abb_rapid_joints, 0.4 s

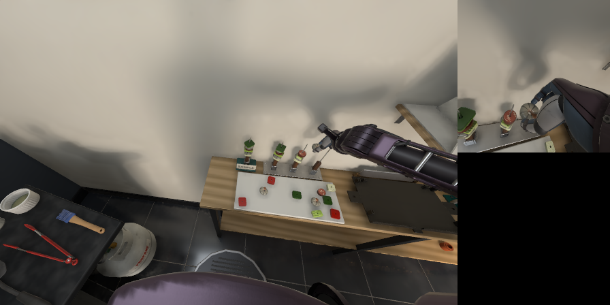R joints 88 67 -101 115 42 -62 105, 530 -263 220, 21 26 -94, 82 -57 2, 20, tips 13 17 104, 13 61 105, 5 38 53, -8 35 47, -18 35 43. Torso joints 774. Base. Head 8 52. Camera 126 8 649, 61 9 -79, 14 -99 0
MoveAbsJ [88.3,66.9,-101.1,115.1,42.2,-61.9,104.9], vmax, fine, tool0;
g_MoveTo 19.7;
Set_thumb [13.1,16.8,104.4];
Set_index [12.7,60.6,105.2];
Set_middle [5.3,37.6,53.2];
Set_ring [-8.2,35.2,47.5];
Set_little [-18.2,34.7,42.8];
Set_torso [774.4];
Set_base [0.0,0.0,0.0];
Set_head [8.0,51.9];

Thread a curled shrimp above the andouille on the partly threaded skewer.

MoveAbsJ [88.6,65.5,-100.6,113.4,43.2,-62.0,104.3], vmax, fine, tool0;
g_MoveTo 4.5;
Set_thumb [13.7,24.5,103.2];
Set_index [13.2,53.3,103.5];
Set_middle [5.3,37.6,53.1];
Set_ring [-8.3,34.9,47.8];
Set_little [-17.9,34.8,42.6];
Set_base [-0.2,-0.1,0.0];
